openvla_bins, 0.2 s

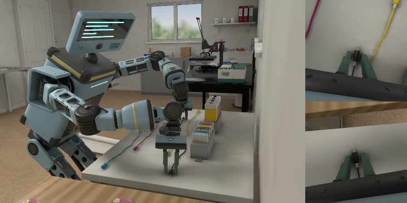R 65 244 1011, -4 98 -20, -98 0 17, 26. L 175 93 1620, 13 78 62, 97 2 -22, 26. Camera 493, -3 -97 -24

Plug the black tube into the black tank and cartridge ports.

128 128 128 129 130 128 59 128 128 128 128 128 128 60
